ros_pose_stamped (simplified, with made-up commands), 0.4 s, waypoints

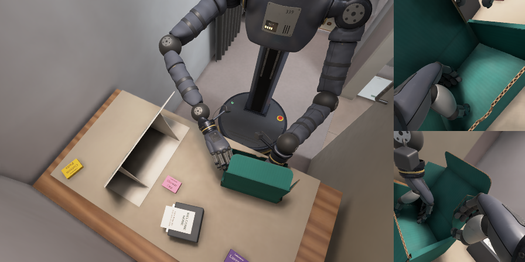R 658 7 963, 40 48 -78, 50 60 62, 21, tips 15 29 124, 21 65 125, 4 65 125, -13 65 122, -28 67 109. L 637 139 849, 1 -1 -100, -97 23 -1, 53, tips 14 -14 124, 21 -81 125, 4 -83 125, -12 -85 122, -28 -87 109. Base. Camera 946 64 1782, -40 -24 -89, -41 91 -7
right_pose: {position: {x: 0.6582, y: 0.0071, z: 0.9627}, orientation: {x: 0.322, y: 0.888, z: 0.309, w: 0.112}}
right_gripper: {position: 0.0210}
right_thumb: {thumb_x: 0.0150, thumb_y: 0.0287, thumb_z: 0.1243}
right_index: {index_x: 0.0209, index_y: 0.0647, index_z: 0.1254}
right_middle: {middle_x: 0.0040, middle_y: 0.0647, middle_z: 0.1253}
right_ring: {ring_x: -0.0126, ring_y: 0.0650, ring_z: 0.1218}
right_little: {little_x: -0.0277, little_y: 0.0673, little_z: 0.1093}
left_pose: {position: {x: 0.6374, y: 0.1387, z: 0.8489}, orientation: {x: -0.622, y: 0.783, z: -0.004, w: 0.001}}
left_gripper: {position: 0.0532}
left_thumb: {thumb_x: 0.0138, thumb_y: -0.0136, thumb_z: 0.1236}
left_index: {index_x: 0.0209, index_y: -0.0810, index_z: 0.1252}
left_middle: {middle_x: 0.0038, middle_y: -0.0825, middle_z: 0.1249}
left_ring: {ring_x: -0.0125, ring_y: -0.0849, ring_z: 0.1216}
left_little: {little_x: -0.0276, little_y: -0.0874, little_z: 0.1093}
base: {forward: 0.0000, left: 0.0000, turn_left: 0.000}

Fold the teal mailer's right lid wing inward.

right_pose: {position: {x: 0.6581, y: -0.0201, z: 0.9599}, orientation: {x: 0.372, y: 0.869, z: 0.299, w: 0.130}}
right_gripper: {position: 0.0217}
right_thumb: {thumb_x: 0.0154, thumb_y: 0.0293, thumb_z: 0.1240}
right_index: {index_x: 0.0205, index_y: 0.0656, index_z: 0.1258}
right_middle: {middle_x: 0.0041, middle_y: 0.0644, middle_z: 0.1248}
right_ring: {ring_x: -0.0126, ring_y: 0.0657, ring_z: 0.1219}
right_little: {little_x: -0.0277, little_y: 0.0679, little_z: 0.1092}
left_pose: {position: {x: 0.6353, y: 0.1392, z: 0.8371}, orientation: {x: -0.623, y: 0.782, z: -0.005, w: 0.001}}
left_gripper: {position: 0.0586}
left_thumb: {thumb_x: 0.0148, thumb_y: -0.0106, thumb_z: 0.1246}
left_index: {index_x: 0.0209, index_y: -0.0840, index_z: 0.1252}
left_middle: {middle_x: 0.0038, middle_y: -0.0844, middle_z: 0.1249}
left_ring: {ring_x: -0.0125, ring_y: -0.0848, ring_z: 0.1216}
base: {forward: 0.0001, left: 0.0000, turn_left: -0.001}
